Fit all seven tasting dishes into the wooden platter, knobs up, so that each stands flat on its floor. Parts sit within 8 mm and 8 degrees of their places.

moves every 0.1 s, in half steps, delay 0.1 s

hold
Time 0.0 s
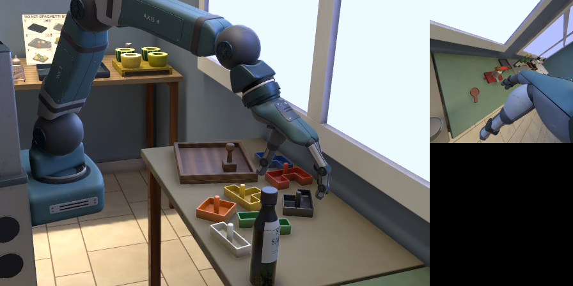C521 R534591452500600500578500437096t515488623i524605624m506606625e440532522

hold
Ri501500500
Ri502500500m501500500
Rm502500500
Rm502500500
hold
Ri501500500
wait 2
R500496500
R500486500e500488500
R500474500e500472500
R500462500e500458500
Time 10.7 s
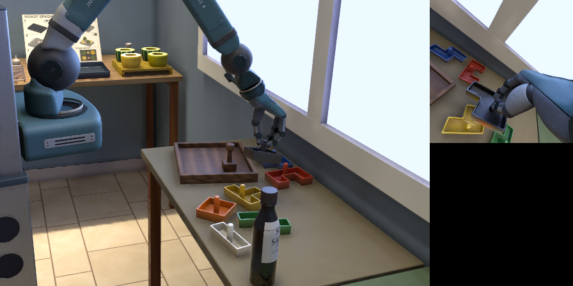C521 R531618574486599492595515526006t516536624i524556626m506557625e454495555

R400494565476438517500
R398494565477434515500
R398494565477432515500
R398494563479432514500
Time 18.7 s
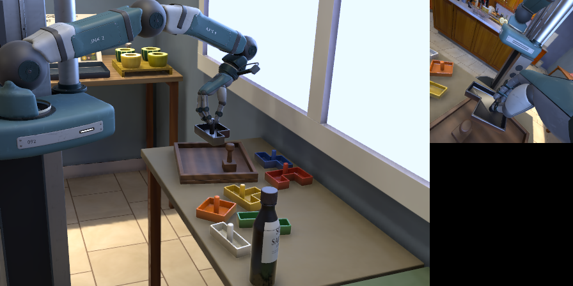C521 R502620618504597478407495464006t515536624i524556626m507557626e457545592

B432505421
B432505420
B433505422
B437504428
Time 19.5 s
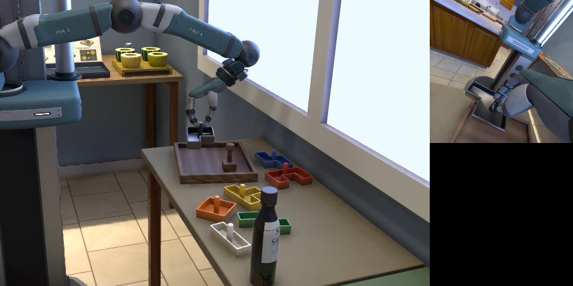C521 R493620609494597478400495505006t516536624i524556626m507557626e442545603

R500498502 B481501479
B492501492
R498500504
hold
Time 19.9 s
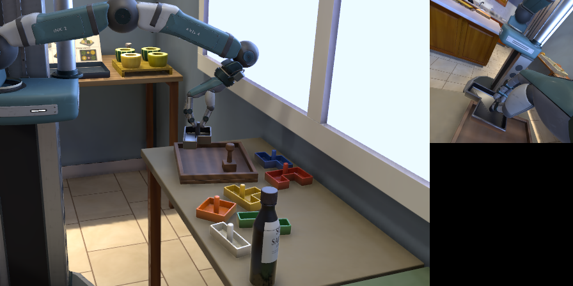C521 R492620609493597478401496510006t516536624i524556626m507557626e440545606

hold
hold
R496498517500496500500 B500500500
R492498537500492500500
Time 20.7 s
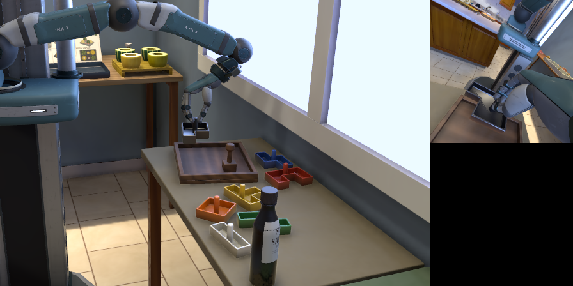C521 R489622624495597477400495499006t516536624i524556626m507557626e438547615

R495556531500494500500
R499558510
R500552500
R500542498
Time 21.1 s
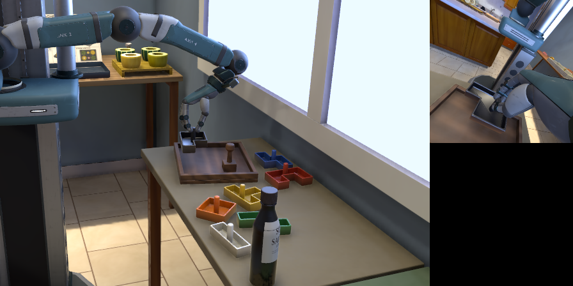C521 R488634628496597476400495496006t516536624i524556626m507557626e439555618

R500524498
hold
R500498500
hold
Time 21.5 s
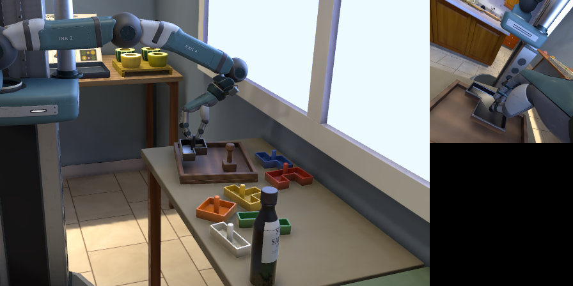C521 R488637628496597476400495496006t516536624i524556626m507557626e439558618

hold
hold
R502500500500500502500
R504504498498500504500
R506506497499500506500
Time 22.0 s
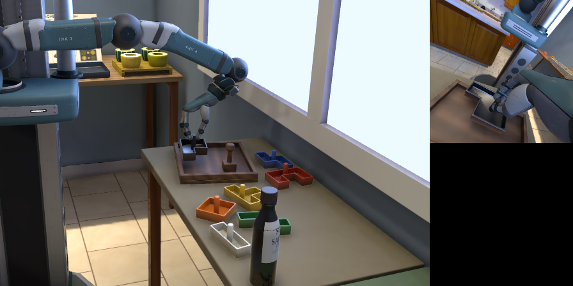C521 R489637628495597476400494496006t516536624i524556626m507557626e440561618

R504506498499500506500
R502510498
R500518500
R498524500
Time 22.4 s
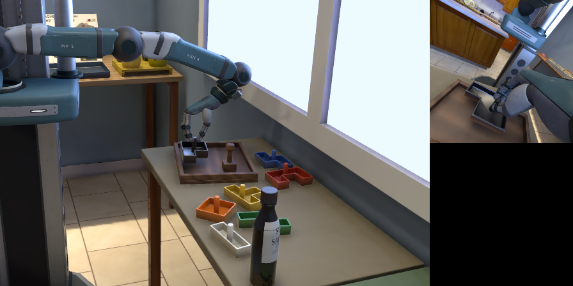C521 R489639627492597476400491497006t516536624i524556626m507557626e440567618

R496526500
R496520500
R496516500
R498510500
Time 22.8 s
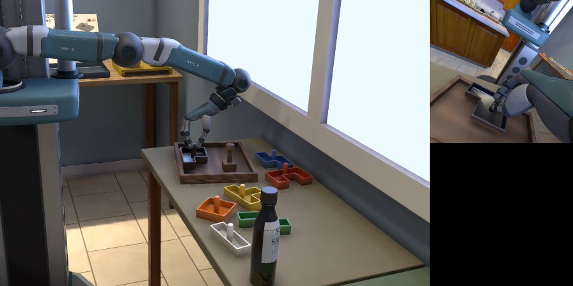C521 R489644627492597476400491496006t516536624i524556626m507557626e440571618

R498506500
R500502500
hold
hold
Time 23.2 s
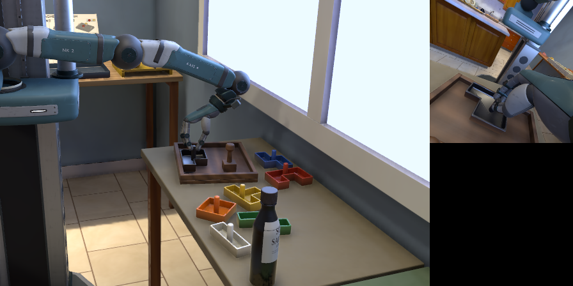C521 R489645627492597476400491496006t516536624i524556626m507557626e440573618

R498500500
hold
R498502500
R498504500500500502500
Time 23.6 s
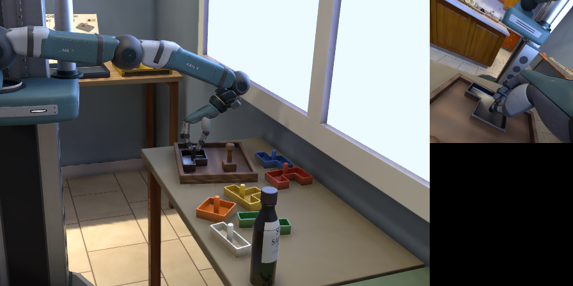C521 R489646627492597476400491496006t516536624i524556626m507557626e440573618

R498504498
hold
hold
Rt500511496m499494497
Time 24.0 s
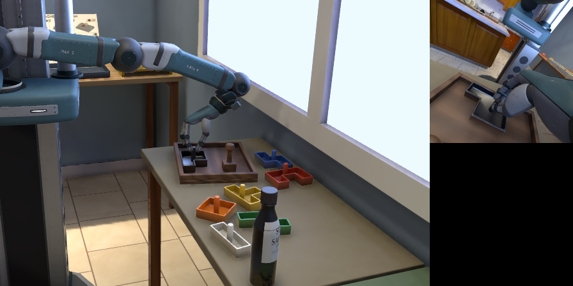C521 R489646627491597476401490496006t516535624i524556626m507556626e440575618

Rt500508497i499496498m499496498
Rt500503499i500498499m500499499
R500500500t500499500i500501500m501501500
Rt500497500i500503500m501503500
Rt500495500i500505500m500505500
Rt500493500i500507500m500508500
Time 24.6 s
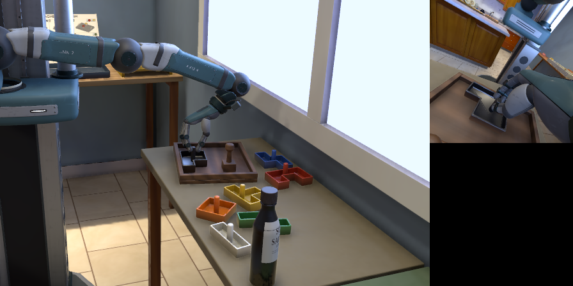C521 R489646627491597476401490496011t515533624i524559625m507559626e440575618

Rt500497500m500505500
Ri500502500
R500496500t500497500i500504500m500504500
R500480500504498498500m500503500
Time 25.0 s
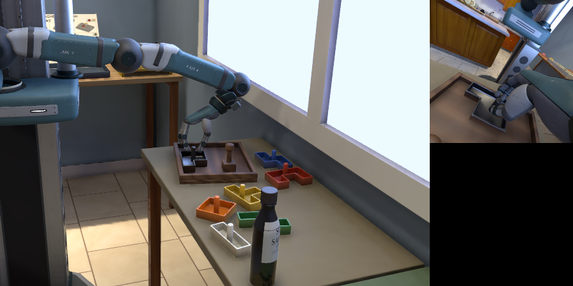C521 R489646627491597476401490496021t515529624i524564625m507565626e440575618

R498456500507494493500
R496426498511492491500
R496410496513490491500
R498420496513490491500
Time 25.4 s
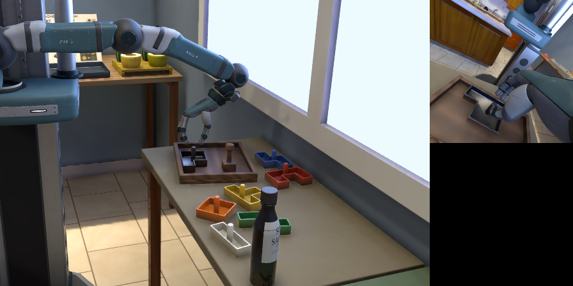C521 R489638627496598480400494493027t515526624i524568625m507568626e439558618

R498442498509492493500
R500470500
R500488500
R500498500500500500500
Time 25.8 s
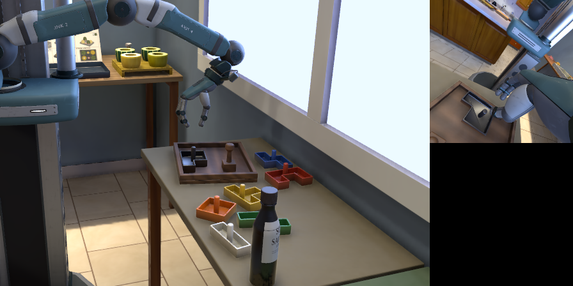C521 R488626627502599486401500487027t515526624i524568626m507568626e436542616

hold
hold
hold
B505500504
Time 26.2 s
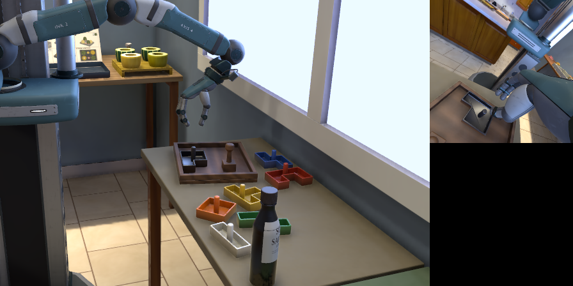C521 R488626627502599486401500487027t515526624i524568626m507568626e436542616

B515500509
B527500517
B538501523
B547501529
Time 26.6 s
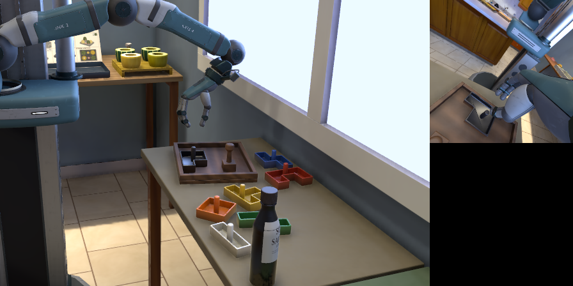C521 R490626624502599486402500483027t515526624i524568626m507568626e438542611

B554502533
B561502537
R500500500 B566502541
B569502542
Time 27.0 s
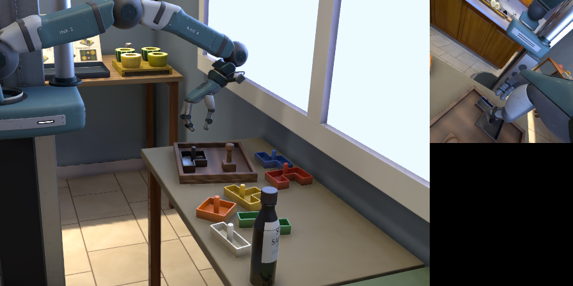C521 R493626616504599487403500474027t515526624i524568626m507568626e442542600

B571503544
B571503545
B567503542
B562502538
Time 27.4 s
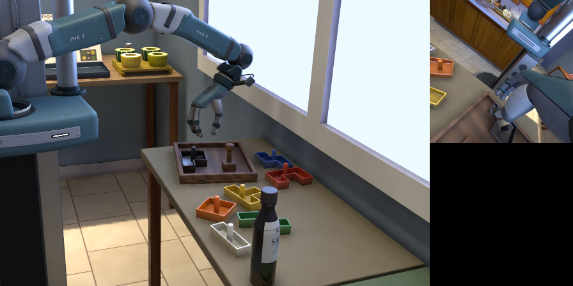C521 R500626604505599487408500460027t515526624i524568625m507568626e452542579

B556502534
B549502530
B540501525
B530501517
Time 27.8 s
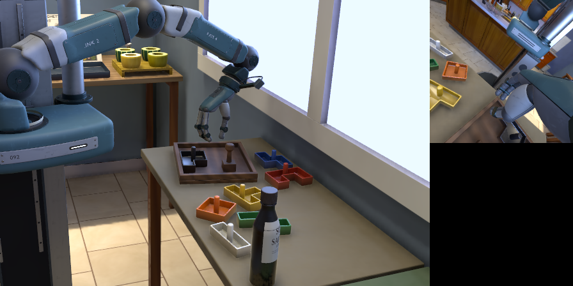C521 R505626597506599488412500452027t515526624i524568626m507568626e460542568

R500500500 B520501511
hold
hold
hold
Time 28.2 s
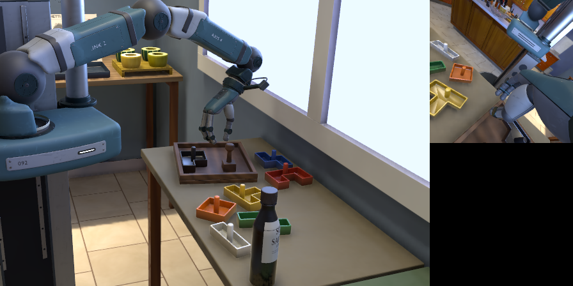C521 R507626594507599488413500451027t515526624i524568626m507568626e462542565

hold
hold
R510500483500504500500 B500500500
R522502463500508500500
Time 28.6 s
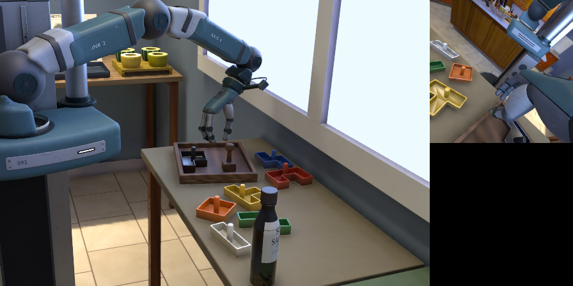C521 R507626594507599488413500451027t515526624i524568626m507568626e463542565

R538504440500516500500
R548506422500520500500
R553508412500522500500
R553514412500522500500
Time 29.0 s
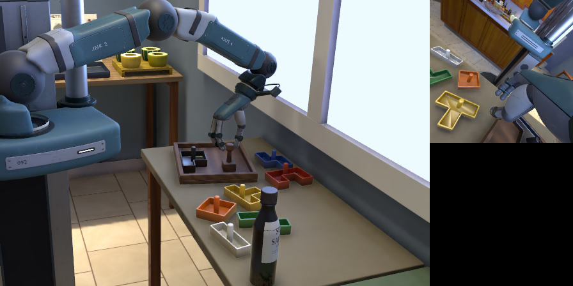C521 R516627579505599487407500463027t515526624i524568626m507568626e469542556

R543536431500518500500
R529558455500512500500
R514562478500506500500
R504550496
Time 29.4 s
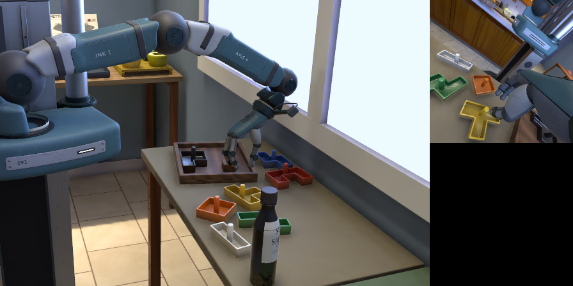C521 R523637567503599487404499472027t515526624i524568625m507568626e475550550

R498526502
R498508502
hold
hold
R500512500
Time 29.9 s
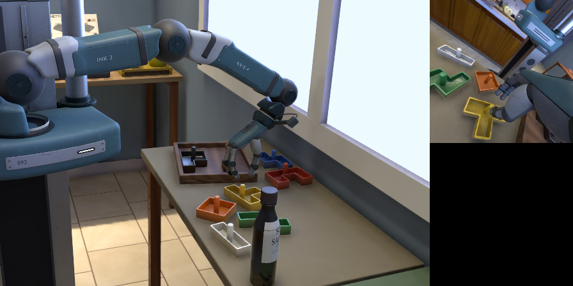C521 R523640568503599487404500472027t515526624i524568625m507568626e475552550

R498526502t500501500i500498500m500499500
R498536500t500505499i499497499m500497499
R500534500500502498500t500504500i500496500
R500532500t500503499i500498499
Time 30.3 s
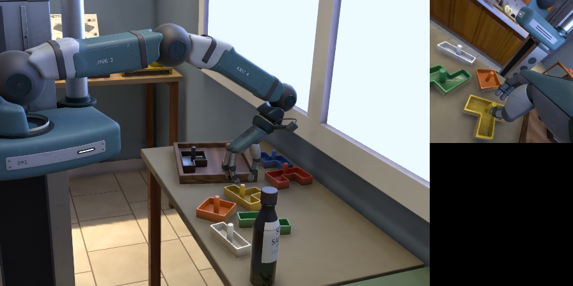C521 R523646568503599487404500472022t515528624i524566625m507566625e476557550

R500526500500500500500t500506499i500497500m499496499
R498516500t500499500i499500500m499500500
R500506500t500503500i500498500m500499500
Rt500496501i500501500m500501501
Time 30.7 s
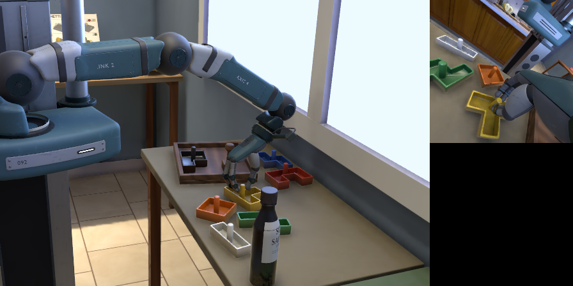C521 R523650568504599487404500473017t515531623i523563625m506564625e476560551

Rt500501500i500499500m500499500
Rt500502501i500497501m500496501
hold
Rt500503500i500495500m500495500
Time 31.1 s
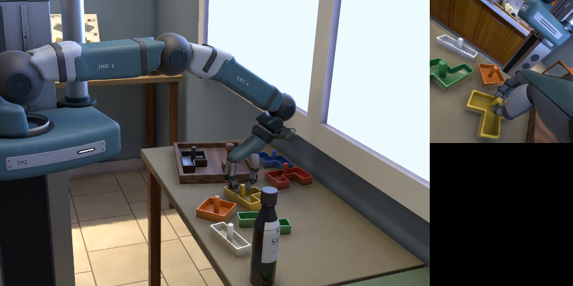C521 R523650568504599487404500473013t515533624i524561626m506561626e476560551

Rt500505500i500493500m500494500
Ri500494500m500494500
Rt500499500i500499500m500497500
Rt500505498i499497498m500498498
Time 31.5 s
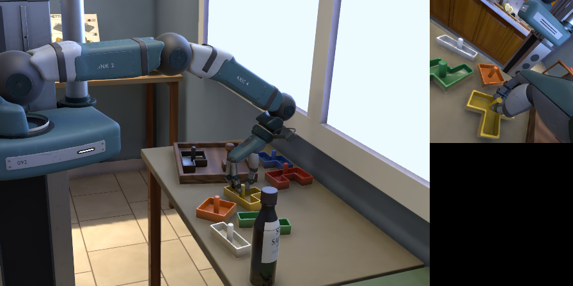C521 R523650568504599487404500473008t515534625i524557626m506556626e476560551

Rt501510496i499496497m500497497
Rt501514496i499494498m500496497
Rt501512496i499494498
Rm500495498
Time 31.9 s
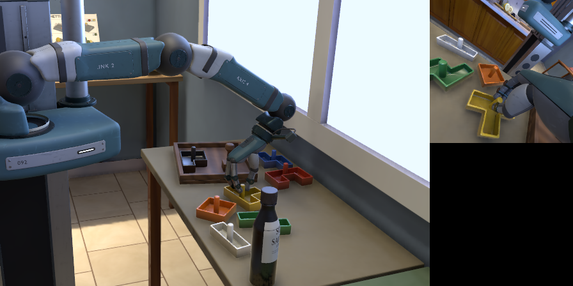C521 R523650568504599487404500473006t515536624i524556626m506557625e476560551

hold
hold
R500478500
R500456500
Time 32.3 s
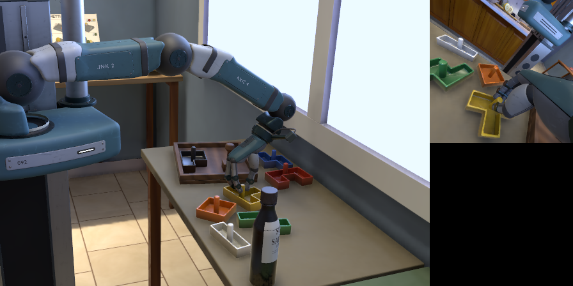C521 R523650568504599487404500473006t515536624i524556625m507557625e476560551

R500430500
R498416500
R500406500500502498500
R500408504497506494500
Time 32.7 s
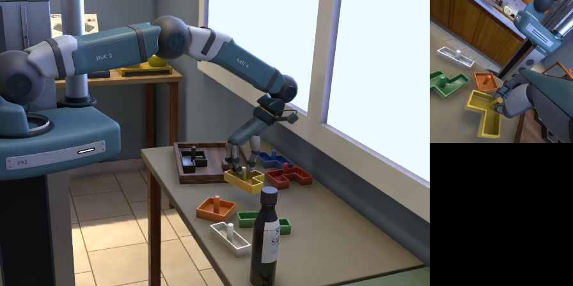C521 R523636568504599487404500473006t515536624i524556625m507557625e475550550

R504424514490520481500
R507444523483536470500
R509468531482548462500
R510482533484552460500
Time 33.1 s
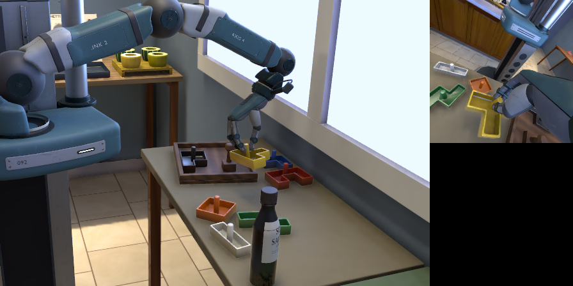C521 R525621571516596477402514490006t515536624i524556625m507557625e471538550

R512488533488556461500
R513490531490558461500
R513490531494558462500t502511497m499494497
R513490529496560466500
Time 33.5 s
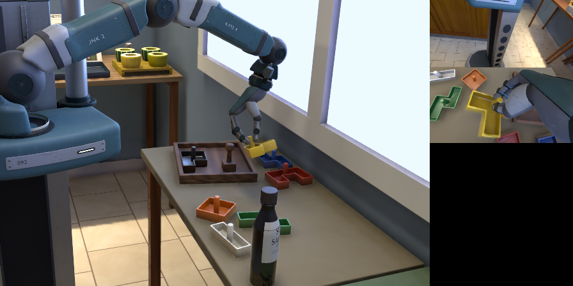C521 R528619578530585457415544530006t515536624i524556625m507557625e466532552

R515488529501562468500
R515492529503562470500
R517492530507562469500
R517494528509564473500
